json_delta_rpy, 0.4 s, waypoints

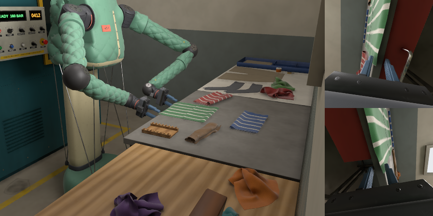R 578 -128 793, 96 6 -28, 28 2 96, 33. L 562 111 792, 96 -4 -28, -28 1 -96, 33. Base. Camera 1434 -1548 1393, -47 82 -32, 86 51 2

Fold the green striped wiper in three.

{"right": {"position": {"x": 2.6, "y": 0.1, "z": -0.3}, "rotation": {"roll": 0.0, "pitch": -0.3, "yaw": 0.0}}, "left": {"position": {"x": 2.4, "y": -0.4, "z": -0.4}, "rotation": {"roll": 0.0, "pitch": -0.1, "yaw": 0.0}}}
